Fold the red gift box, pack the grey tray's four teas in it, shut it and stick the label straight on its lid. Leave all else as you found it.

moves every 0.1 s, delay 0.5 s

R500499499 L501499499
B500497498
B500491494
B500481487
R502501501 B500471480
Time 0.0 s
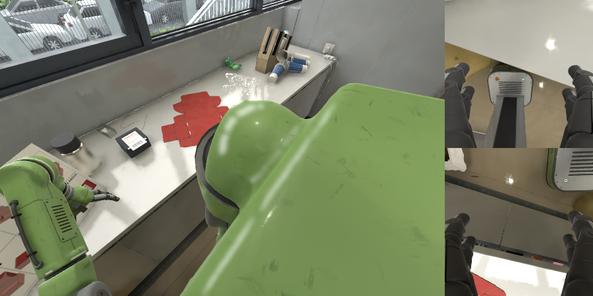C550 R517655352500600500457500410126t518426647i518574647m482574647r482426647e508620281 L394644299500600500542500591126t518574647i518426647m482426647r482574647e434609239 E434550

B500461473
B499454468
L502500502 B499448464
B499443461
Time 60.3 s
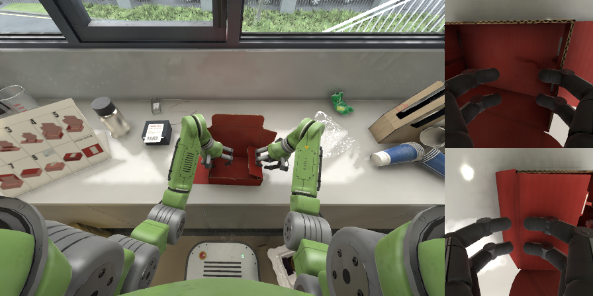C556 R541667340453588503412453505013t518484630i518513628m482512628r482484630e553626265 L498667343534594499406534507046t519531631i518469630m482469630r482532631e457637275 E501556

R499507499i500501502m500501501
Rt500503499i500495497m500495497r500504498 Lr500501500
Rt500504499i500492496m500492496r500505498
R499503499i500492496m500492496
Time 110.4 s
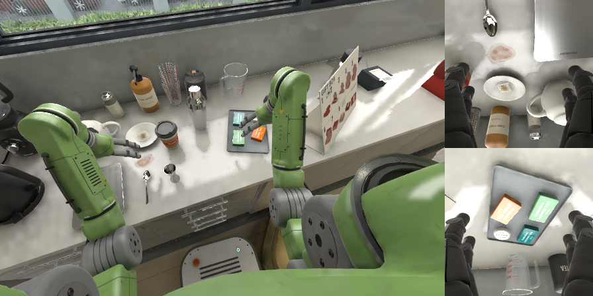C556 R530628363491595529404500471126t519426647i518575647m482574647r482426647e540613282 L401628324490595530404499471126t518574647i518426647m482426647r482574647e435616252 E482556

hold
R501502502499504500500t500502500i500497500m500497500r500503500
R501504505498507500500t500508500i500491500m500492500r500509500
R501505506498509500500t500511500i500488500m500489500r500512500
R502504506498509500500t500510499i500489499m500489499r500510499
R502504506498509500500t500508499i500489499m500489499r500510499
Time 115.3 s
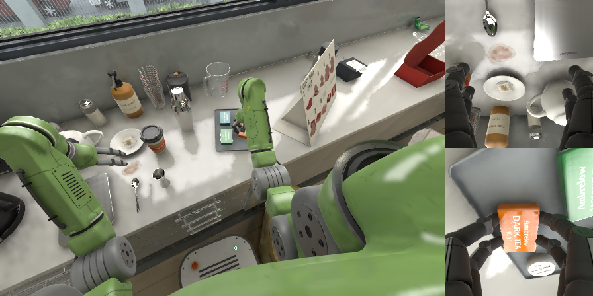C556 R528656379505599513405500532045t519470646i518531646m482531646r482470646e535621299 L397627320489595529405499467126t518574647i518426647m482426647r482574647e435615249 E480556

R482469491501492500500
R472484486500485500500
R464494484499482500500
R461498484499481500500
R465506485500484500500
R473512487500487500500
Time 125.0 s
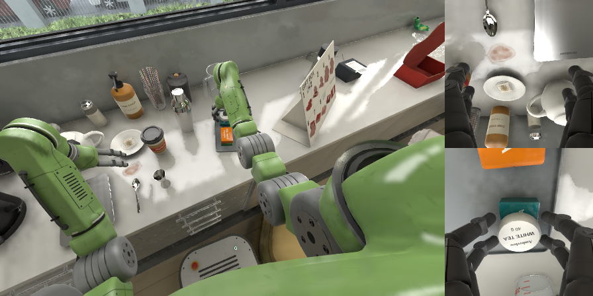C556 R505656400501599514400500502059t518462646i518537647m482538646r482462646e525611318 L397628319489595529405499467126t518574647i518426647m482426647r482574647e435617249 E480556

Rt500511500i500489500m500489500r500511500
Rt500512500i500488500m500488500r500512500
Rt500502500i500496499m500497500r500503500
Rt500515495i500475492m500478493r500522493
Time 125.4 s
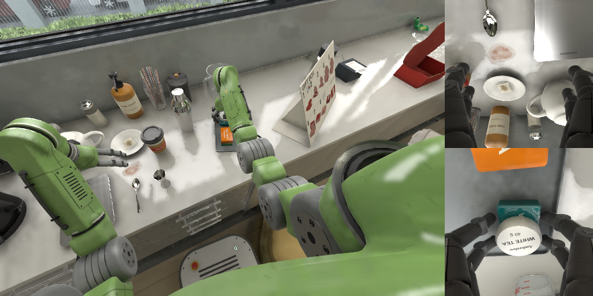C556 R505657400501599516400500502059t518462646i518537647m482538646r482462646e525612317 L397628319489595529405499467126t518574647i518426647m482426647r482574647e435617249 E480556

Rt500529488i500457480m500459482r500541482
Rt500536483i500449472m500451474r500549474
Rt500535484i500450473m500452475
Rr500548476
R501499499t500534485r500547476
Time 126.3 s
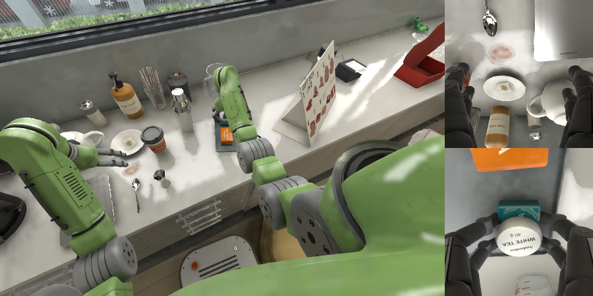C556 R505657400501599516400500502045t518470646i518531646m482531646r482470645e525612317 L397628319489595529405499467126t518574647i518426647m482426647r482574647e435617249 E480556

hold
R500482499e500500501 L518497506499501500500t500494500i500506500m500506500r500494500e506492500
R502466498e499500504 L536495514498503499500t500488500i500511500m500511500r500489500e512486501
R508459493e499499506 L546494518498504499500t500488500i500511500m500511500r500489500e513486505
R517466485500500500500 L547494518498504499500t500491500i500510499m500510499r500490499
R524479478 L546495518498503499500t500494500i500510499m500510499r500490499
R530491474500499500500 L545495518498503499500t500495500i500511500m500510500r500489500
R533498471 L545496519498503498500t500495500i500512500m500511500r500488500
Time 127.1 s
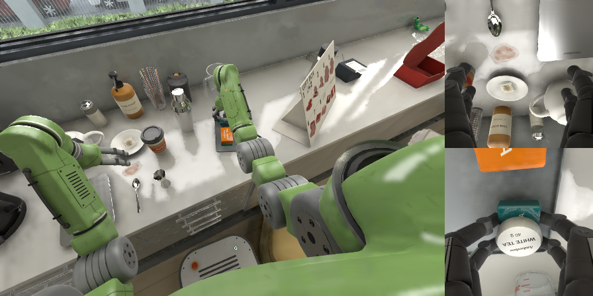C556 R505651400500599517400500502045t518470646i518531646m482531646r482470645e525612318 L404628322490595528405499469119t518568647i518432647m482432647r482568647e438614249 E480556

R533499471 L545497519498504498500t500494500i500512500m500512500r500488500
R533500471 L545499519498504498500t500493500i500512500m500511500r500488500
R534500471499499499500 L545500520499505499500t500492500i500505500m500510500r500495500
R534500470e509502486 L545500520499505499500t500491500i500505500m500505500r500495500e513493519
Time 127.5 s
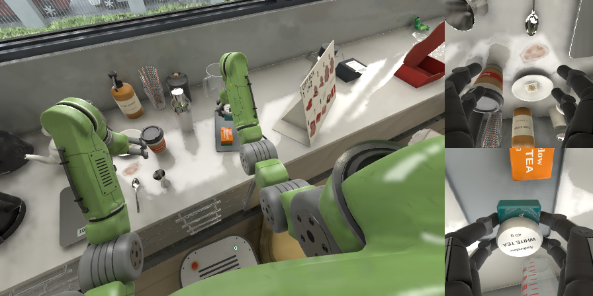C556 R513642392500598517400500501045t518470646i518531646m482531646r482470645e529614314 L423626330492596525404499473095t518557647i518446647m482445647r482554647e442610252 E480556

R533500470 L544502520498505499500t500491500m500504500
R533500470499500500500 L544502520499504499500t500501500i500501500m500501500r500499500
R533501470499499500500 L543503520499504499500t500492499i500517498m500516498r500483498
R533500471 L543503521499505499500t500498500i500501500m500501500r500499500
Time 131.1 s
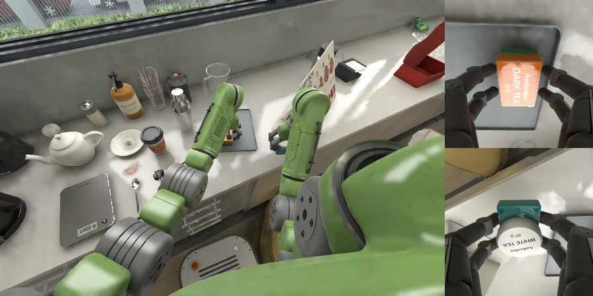C556 R560644350500599516400500498045t518470646i518531646m482531646r482470645e544621275 L505655371499599515400499497059t518538647i518463646m482462647r482537646e475605291 E480556

Lt500491500i500508500m500508500r500492500
Lt500488500i500512500m500512500r500488500
Lt500495500i500504500m500504500r500496500
Lt500491497i500514497m500515497r500487497
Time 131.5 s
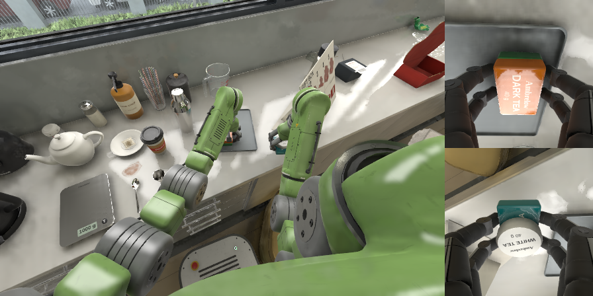C556 R560644350500599516400500498045t518470646i518531646m482531646r482470645e544621275 L505657371499599515400499497059t518538647i518463646m482462647r482537646e475606291 E480556

Lt500476491i500534487m500535487r500467487
Lt500464484i500550474m500550474r500451475
Lt500464484m500550474r500452475
Lt500465484
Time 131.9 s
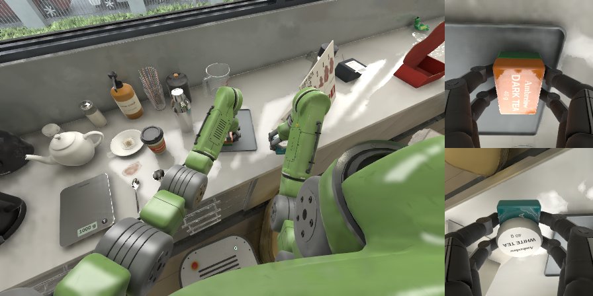C556 R560644350500599516400500498045t518470646i518531646m482531646r482470645e544621275 L504657371499599515400499497049t518532647i518467647m482467647r482532647e475606291 E480556

hold
Lt500466485i500549474
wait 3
L500499498
L500498498
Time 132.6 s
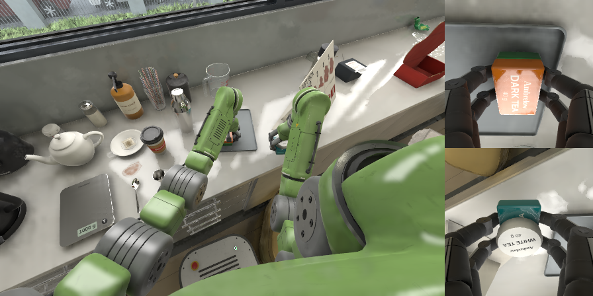C556 R560644350500599516400500498045t518470646i518531646m482531646r482470645e544621275 L505658371499599515400499497045t518530646i518469646m482469646r482530646e475606291 E480556

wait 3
L499484498
L499469496
L495463491
L489470483500501500500
R499498498 L483480475
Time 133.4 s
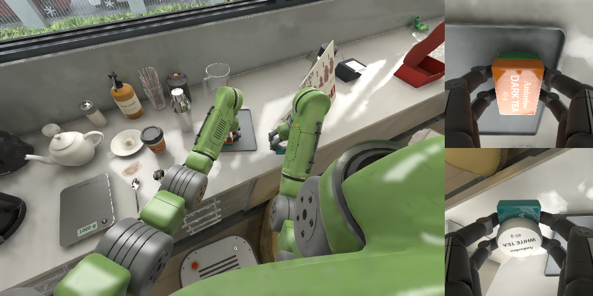C556 R560644350500599516400500498045t518470646i518531646m482531646r482470645e544621275 L505657371499599515400499497045t518530646i518469646m482469646r482530646e475606291 E480556

L479491469500502500500
L477497467
L477498467499501501500
L478499468499501501500
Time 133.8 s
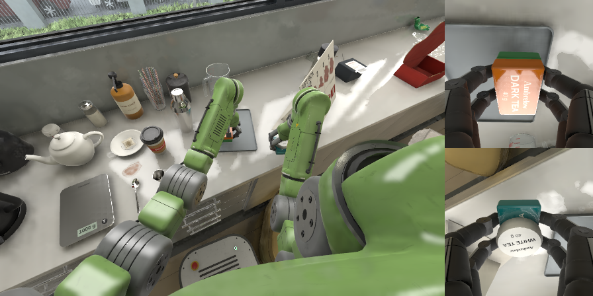C556 R560644350500599516400500498045t518470646i518531646m482531646r482470645e544621275 L503645368499599516400500497045t518530646i518469646m482469646r482530646e474605289 E480556

L478500467499502501500
L478499467
L477499467499501500500
L477499467499501500500
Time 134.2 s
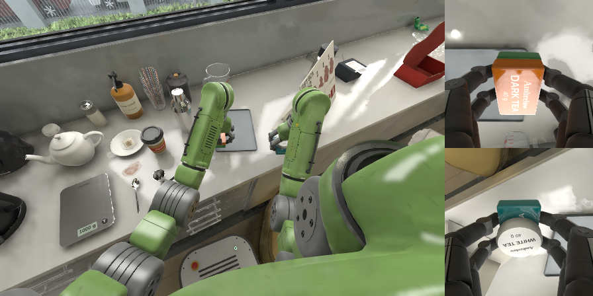C556 R560644350500599516400500498045t518470646i518531646m482531646r482470645e544620275 L494643356500599517400500499045t518530646i518469646m482469646r482530646e468613279 E480556

L479499469
L486499479499501501500
hold
hold
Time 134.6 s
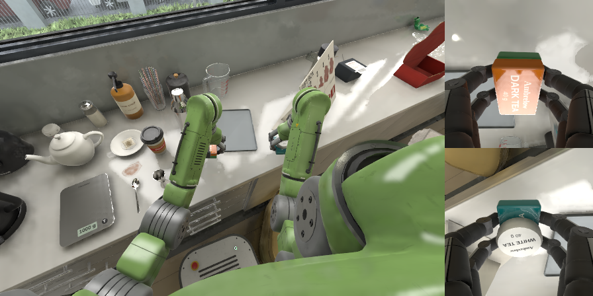C556 R560644350500599516400500498045t518470646i518531646m482531646r482470645e544620275 L485643343500599517400500501045t518530646i518469646m482469646r482530646e462617268 E480556

L500500499499500500500
L499499499499500500500
R500494498e500495500 L499495498e500495501
R499486498e500488500 L499487498e500488500
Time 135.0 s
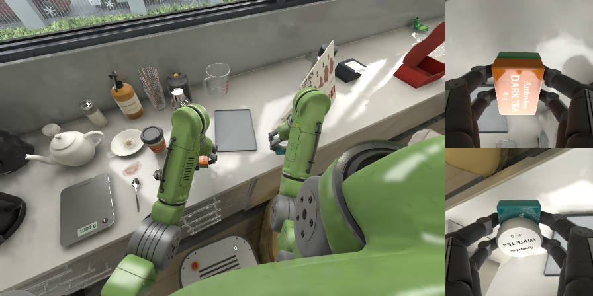C556 R561644350500599516400500498045t518470646i518531646m482531646r482470645e545620275 L480643335500599517400500503045t518530646i518469646m482469646r482530646e459618261 E480556

R499478499e500480500 L500479498e500480500
R499473499e500474501 L500473499e500474501
R500471499e500472501 L500470499e500472501
R500471498e500473501 L499470499e500473501
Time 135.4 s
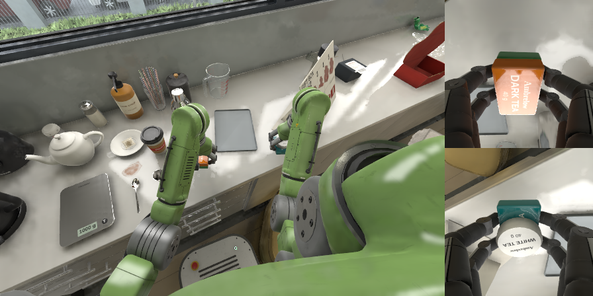C556 R561644350500599516400500498045t518470646i518531646m482531646r482470645e544620275 L480643335500599516400499503045t518530646i518469646m482469646r482530646e458618261 E480556

R500473498e500475500 L499475498e500476500
R499476498e500477500 L499477498e500478500
R499477499e500478501 L500477499e500477500
R499480499e500481500 L499480499e500479500
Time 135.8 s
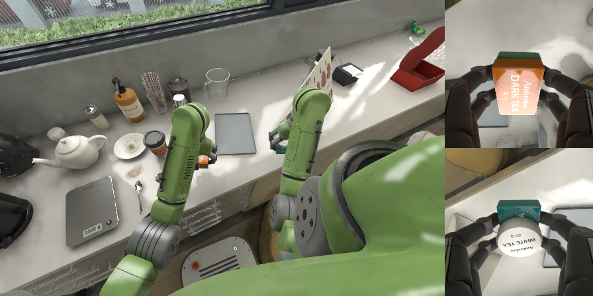C556 R561643350500599516400500498045t518470646i518531646m482531646r482470645e544619275 L480641335500599516400500503045t518530646i518469646m482469646r482530646e459617261 E480556

R500486499e500486499 L499487499e499486499
Re500495500
Re500499500 Le500499500
R499499499
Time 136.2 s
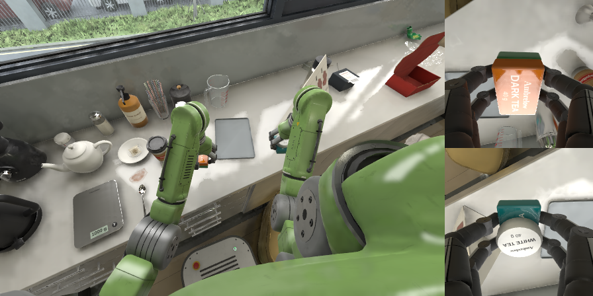C556 R561642350500599516400500498045t518470646i518531646m482531646r482470645e544619275 L480641335500599516400499503045t518530646i518469646m482469646r482530646e459617261 E480556

hold
hold
B498500500
B491500500
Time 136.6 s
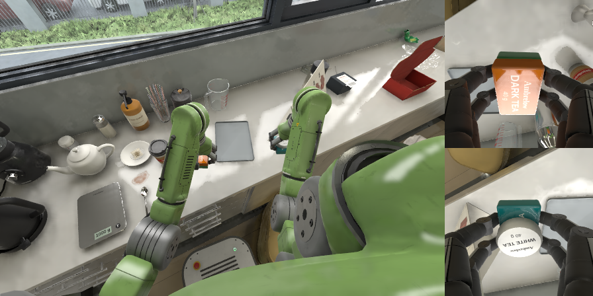C556 R561643350500599516400500498045t518470646i518531646m482531646r482470645e544620275 L480642335500599516400499503045t518530646i518469646m482469646r482530646e458617261 E480556

B480500501
B468499502
B457499503
B447499503
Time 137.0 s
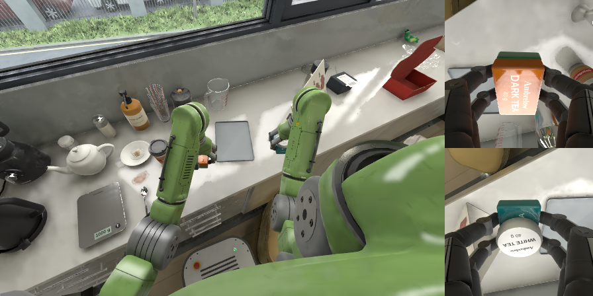C556 R561643350500599516400500498045t518470646i518531646m482531646r482470645e544619275 L480642335500599516400499503045t518530646i518469646m482469646r482530646e459617260 E480556

B439499503
B434498503
B431498503
B430499503
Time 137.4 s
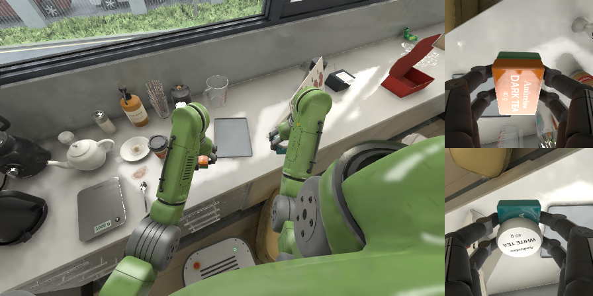C556 R561643349500599516400500498045t518470646i518531646m482531646r482470645e545619272 L480642334500599515400500503045t518530646i518469646m482469646r482530646e459617258 E480556

B430499504
B433499504
B437498503
B444499502
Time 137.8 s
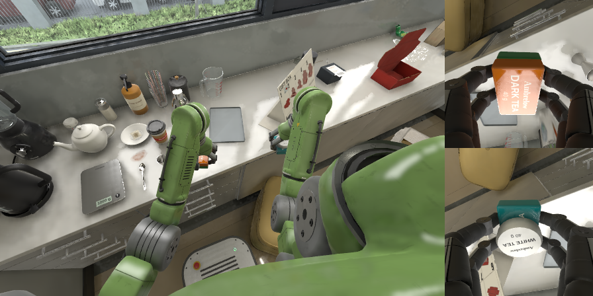C556 R561643350500599516400500498045t518470646i518531646m482531646r482470645e545619275 L480642335500599516400499503045t518530646i518469646m482469646r482530646e459617261 E480556

B452499502
B462499502
B473499502
Lt500467486m500550473r500453476 B484500501
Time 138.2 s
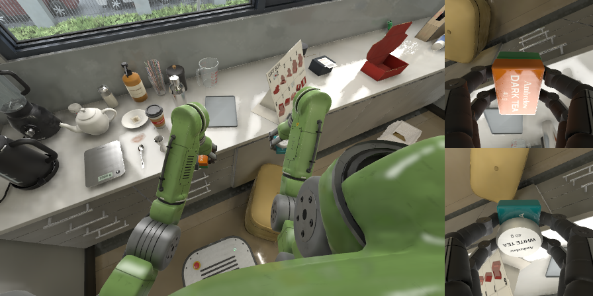C556 R560643350500599516400500498045t518470646i518531646m482531646r482470645e544620276 L479642335500599516400499503045t518530646i518469646m482469646r482530646e458617262 E480556

Rt500534486m500452474r500547477 B493498501
B494492501
B489483502
B481474502
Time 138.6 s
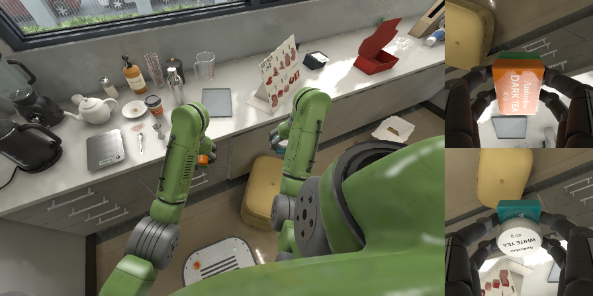C556 R560643351500599517400500498045t518470646i518531646m482531646r482470645e544620277 L479642336500599516400499503045t518530646i518469646m482469646r482530646e458617262 E480556

B474465503
B468457504
B464451505
B460446506
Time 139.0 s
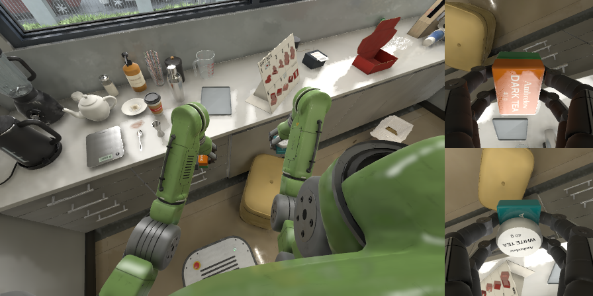C556 R561643350501599516400501498045t518470646i518531646m482531646r482470645e547619274 L480642335501599515400500503045t518530646i518469646m482469646r482530646e461617260 E480556

B459444506
B459443506
B459443506
L500499498 B461446505
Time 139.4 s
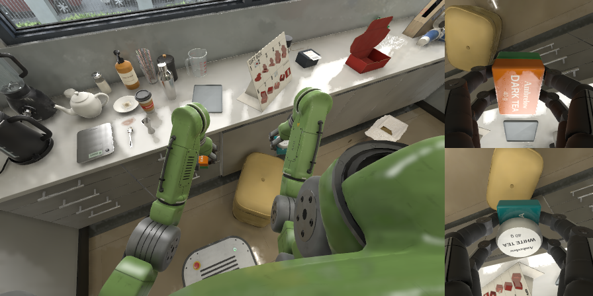C556 R561642350500599516400500498045t518470646i518531646m482531646r482470645e545619275 L480642335500599516400500503045t518530646i518469646m482469646r482530646e459617261 E480556

B464451505
B469457504
B474465504
B480473503
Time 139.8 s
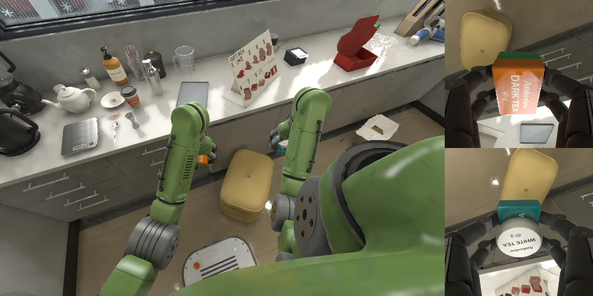C556 R561643350500599516400500498045t518470646i518531646m482531646r482470645e544619275 L480642335500599516400499503045t518530646i518469646m482469646r482530646e458617261 E480556

B486482502
hold
B498495500
B501492500
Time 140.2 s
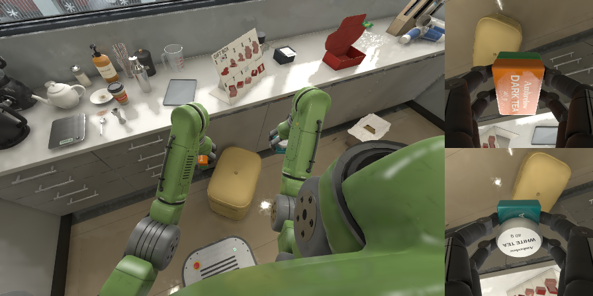C556 R560643350500599516400500498045t518470646i518531646m482531646r482470645e543619276 L479642335500599516400499503045t518530646i518469646m482469646r482530646e457617261 E480556

B500483500
B500476500
B500468501
B500462501
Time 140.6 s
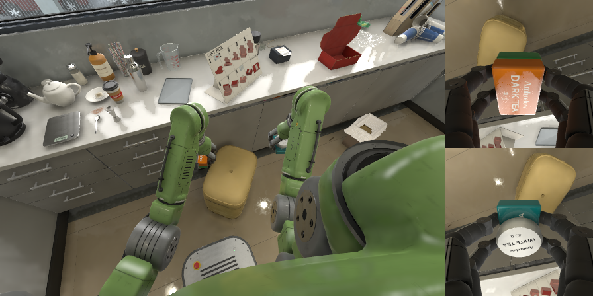C556 R560643350500599516400500498045t518470646i518531646m482531646r482470645e543619275 L479642335500599516400499503045t518530646i518469646m482469646r482530646e457617261 E480556

B500456501
B500451501
B500446501
B500442501
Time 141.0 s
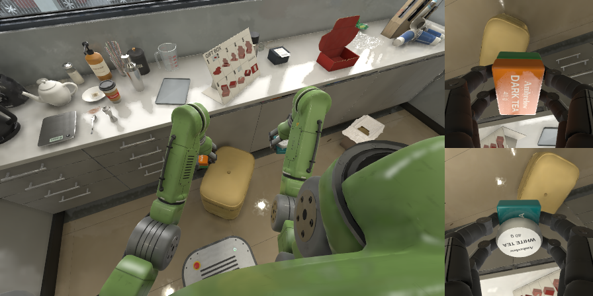C556 R561643350500599516400501498045t518470646i518531646m482531646r482470645e546620275 L480642335500599516400500503045t518530646i518469646m482469646r482530646e460617261 E480556

B500439501
B500437501
B500435501
B500434501
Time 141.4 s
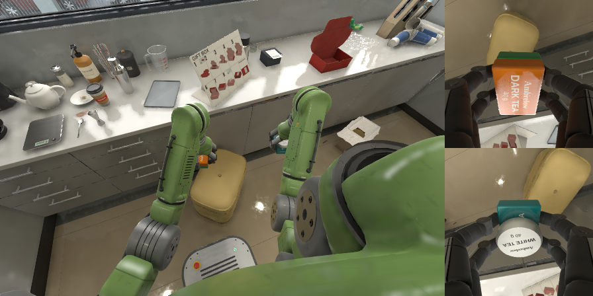C556 R561643350500599516400500498045t518470646i518531646m482531646r482470645e545620275 L480642335500599516400500503045t518530646i518469646m482469646r482530646e459617261 E480556

B500435501
B500437501
B500439501
B500441501
